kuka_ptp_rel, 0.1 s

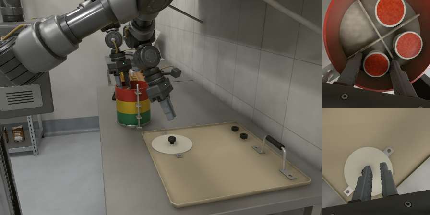R joints 122 22 -128 126 -71 -5 48, 497 -265 135, 31 -26 -92, -66 -75 0, 16. L joints 113 17 -103 126 -67 5 -29, 429 78 149, 12 -13 -98, -75 -67 0, 49. Torso joints 727. Base. Camera 133 -1055 484, 36 87 -35, 92 -38 0

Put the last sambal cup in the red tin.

R: PTP_REL {A1 0.02, A2 0.00, A3 0.01, A4 0.10, A5 -0.01, A6 -0.03, A7 0.10}
L: PTP_REL {A1 1.34, A2 0.24, A3 0.88, A4 -0.02, A5 -0.32, A6 1.77, A7 0.17}
L: GRIP(55.9)
